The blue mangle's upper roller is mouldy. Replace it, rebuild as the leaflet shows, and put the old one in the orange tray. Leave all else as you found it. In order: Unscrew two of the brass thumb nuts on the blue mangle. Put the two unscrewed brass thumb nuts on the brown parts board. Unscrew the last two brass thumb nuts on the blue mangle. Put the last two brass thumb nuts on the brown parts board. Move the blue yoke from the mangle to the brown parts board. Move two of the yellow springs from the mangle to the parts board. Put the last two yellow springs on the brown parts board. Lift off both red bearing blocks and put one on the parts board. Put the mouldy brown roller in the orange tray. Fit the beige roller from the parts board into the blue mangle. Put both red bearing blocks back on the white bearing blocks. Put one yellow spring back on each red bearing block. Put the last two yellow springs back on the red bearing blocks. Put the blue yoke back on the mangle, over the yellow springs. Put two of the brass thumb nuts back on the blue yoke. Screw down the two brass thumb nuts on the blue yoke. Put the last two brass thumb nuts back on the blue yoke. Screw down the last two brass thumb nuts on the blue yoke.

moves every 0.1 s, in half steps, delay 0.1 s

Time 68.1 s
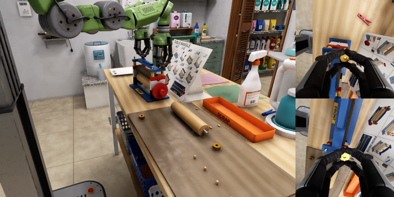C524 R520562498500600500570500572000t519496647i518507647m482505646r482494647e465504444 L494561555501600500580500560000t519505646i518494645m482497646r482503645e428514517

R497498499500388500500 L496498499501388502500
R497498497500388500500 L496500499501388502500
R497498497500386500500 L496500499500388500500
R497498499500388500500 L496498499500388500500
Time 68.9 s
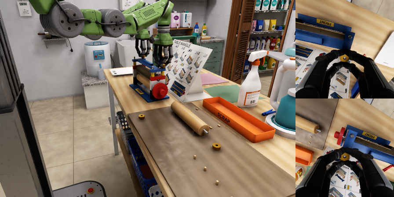C524 R520562498500600500422500562000t519496647i518507647m482505646r482494647e466510444 L494561555500600500432500574000t519505646i518494645m482494647r482501645e430522518

R497498499500388500500 L495500498498390501500
R497498497500388500500 L495500498498388501500m500518491e503496501
R499498498500388500500 L497500497498388501500
R497498499502386499500 L497500497501388502500e503496501
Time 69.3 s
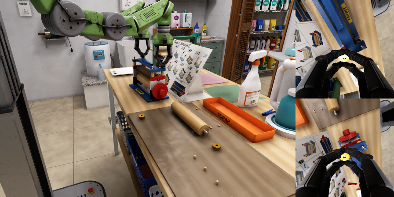C524 R520562498499600500401499483000t519496647i518507647m482505646r482494647e466513445 L494561555500600500400500500000t519505646i518494645m482493648r482502645e430522518

R497498499502388499500 L497500497501388502500e503494501
R497498497500388500500 L497500497500388500500
R499498498499394498500 L497500499500394500500
R499498498500462500500t499507496i500487493m500490494r500511494 L497500499500464500500t499494497i500508496m500515492r500493496
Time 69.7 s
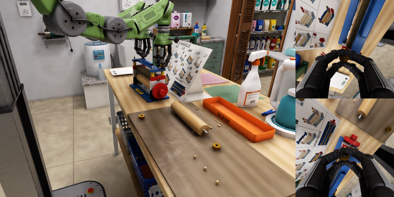C524 R520562498500600500446499416000t519496647i518507647m482504646r482494647e467516445 L494561555500600500433500426000t519505646i518494645m482492648r482502645e430522518

R497498497500550500500t499498498i500497497m500500498r500502498 L496500499500552500500t499501499i500500499m500504496r500502499
R497498499500600500500t499491500i500506499m500508500r500493500 L496500499500600500500t499508500i500493501m500495498r500510501
R497498499502614499500t500489501i500510501m500509501r500491501 L497498499500612500500t500511502i500491502m500493499r500511502e497476499
R497496499499614498500t500489501i500512502m500510501r500489502 L497498499500614500500t500511502i500491502
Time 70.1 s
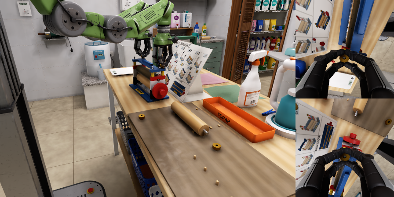C524 R520562499499600500420500441000t518491646i518507645m482509646r482493645e467515445 L494561555500600500411500455002t518509646i518491645m482491646r482508645e430522518

R497498497500612500500t500495500i500510501r500493501 L497498497499612498500t500505501i500494501m500494501
R497498497500612500500t500499500i500504500m500502500r500498500 L497498499499612498500t500501500i500498500m500497500
R499500496500612500500t500501500i500499500 L499498498500612500500m500499500
R499500498500612500500m500499500r500501500 L499498498502612499500i500501500
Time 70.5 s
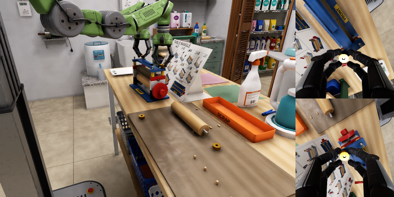C524 R520561498500600500402500521017t518484647i518517646m482516647r482484647e466511444 L493561556500600499407500537015t518516647i518484647m482485647r482514647e429518518

R499498498500612500500t500501500 L499498496502612499500i500501500
R499498496500612500500 L499498496500612500500
R497498497500612500500 L499496496500612500500e500474500
R497498497500612500500 L497496497499612498500
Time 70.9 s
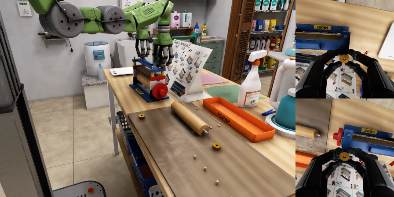C524 R520562498500600500450500586013t518485647i518515647m482515647r482485647e466507444 L494562555500600500465500594014t518515647i518485647m482485647r482514647e428514517

R497498497500612500500 L497498497499612498500
R499498496500612500500 L497498499502612499500
R499498498500612500500 L499498498502612499500
R499498498500612500500 L499498498502612499500
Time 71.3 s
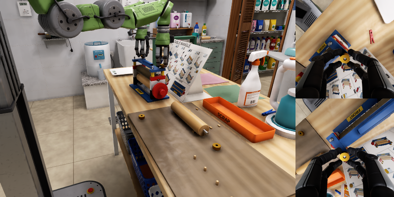C524 R520561498500600500531501595013t518485647i518515647m482515647r482485647e466503444 L493561556500600500547500589014t518515647i518485647m482485647r482515647e427510517

R499498496502612499500 L499498496499612498500
R499498496499612498500 L499498496499612498500e500474500
R497498497500612500500 L497498497502612499500
R497498497500612500500 L497496497502612499500e503492501
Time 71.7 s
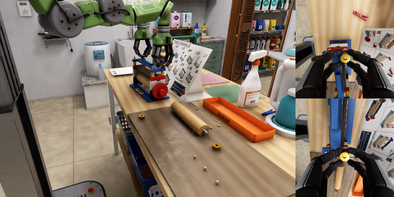C524 R520562499500600500591501541013t518485647i518515647m482515647r482485647e465498444 L494561555500600500597500525014t518515647i518485647m482485647r482515647e427505517

R499498496500612500500 L499498496500612500500
R499498498500610500500 L499498498500612500500e505502502
R499498498499612498500 L499498498499612498500e503508503
R497500497499612498500 L497498499499612498500
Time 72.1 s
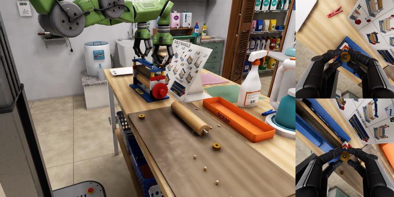C524 R520561499499600500592501460013t518485647i518514647m482515647r482485647e466494444 L494561555500600500583500444014t518515647i518485647m482485647r482515647e427504517

R497498497502612499500t500502500i500498500m500499500r500502500 L497498497502612499500t500498500i500502500m500502500r500498500e503500501
R497498497502612499500t500505500i500495500m500495500r500505500 L497498497502612499500t500494500i500505500m500505500r500495500
R499498496500610500500r500506500 L499498496500608500500m500505500
R499498496500574500500t500505500i500495500m500495500r500506500 L499498498500574500500t500494500i500505500m500505500r500495500
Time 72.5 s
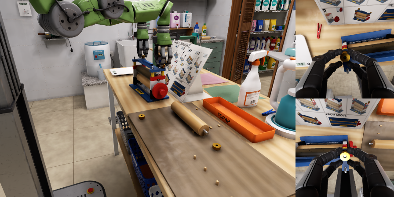C524 R520561498500600500532500405007t518488647i518512647m482513647r482487647e465494443 L494561555500600500515500401008t518512647i518488647m482488647r482512647e427504516

R499500498500530500500t500505500i500495500m500495500r500506500 L499498498500530500500t500500499i500501500m500505500r500495500
R497500497t500505500i500495500m500495500r500506500 L497498497t500501500m500505500r500495500
Rt500504500i500495500m500495500 Lt500498499i500502499m500501499r500499499
R497498497t500503499i500495498m500495498r500506498 Lt500494498i500508497m500505497r500495497
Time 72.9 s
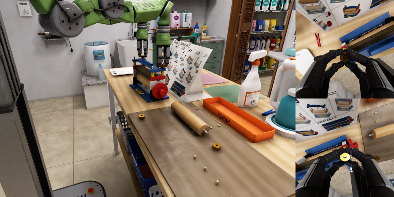C524 R520562498500600500509500400000t518493647i518508647m482508647r482493647e465494443 L494561555500600500492500400005t518510647i518489647m482493647r482507647e427502517

Rt500507497i500489495m500490495r500511495 Lt500493498m500506497r500494497
Rt500509496i500487494m500488494r500513494 Li500509497m500506497r500494497
Rr500513494 Lt500494498i500508497m500507497r500493497
R497502497 Lt500494497i500509496m500509496r500491496
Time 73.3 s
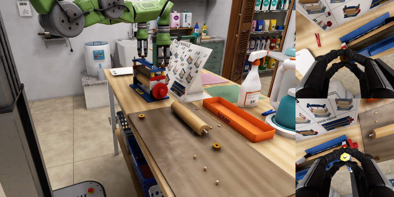C524 R520562498500600500509500400000t519496646i518505646m482505646r482496647e465495443 L494561555500600500492500400000t519506646i518493646m482494646r482506646e427502517

Ri500491496m500492497r500509496e506546504 Lt500493497i500511495m500510496r500490496
Ri500491496 Lt500492497i500512495m500512495r500489495
Rm500493497 Lt499491496i500513494m500513494r500487494
Rt499504498i500492496r500508496 Li500513494
R497500499500492500500t499505497i500491495m500492496r500510495e505510502 L497498499500492500500i500514494m500513494e503498501
R497500499500454500500t499505498i500491496m500493497r500509496 L497498499500454500500
